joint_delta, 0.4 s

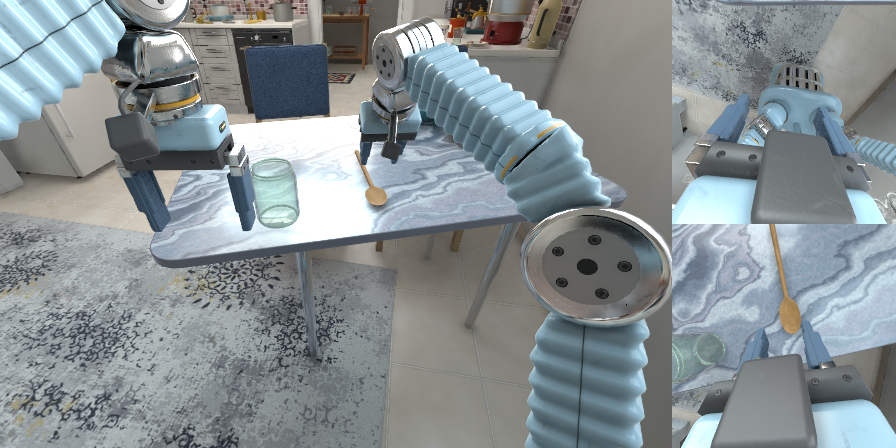R joints -16 31 23 54 -42 81 25, 626 -98 127, 49 5 -87, 9 -100 -1, 50. L joints -38 3 -2 75 -17 113 30, 352 144 179, 0 0 -100, 0 -100 0, 94. Torso joints 221. Camera 59 -16 391, 79 1 -61, 0 -100 -1

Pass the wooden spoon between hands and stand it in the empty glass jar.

R505629480350467390427500 L500500500500500501500500
